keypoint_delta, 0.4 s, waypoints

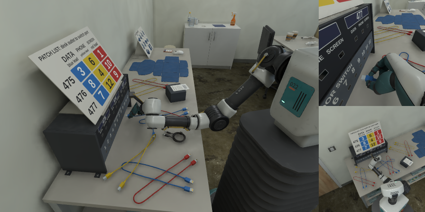R -158 596 752, -64 76 6, 9 0 100, 2, tips 14 35 124, 16 60 126, 6 45 64, -10 43 57, -22 41 52. Base. Camera 683, 0 58 81, 100 0 0

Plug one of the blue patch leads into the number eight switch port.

R496502502500500503499500494t502508497i501492497m500500500r500500500l500500499 B500500500
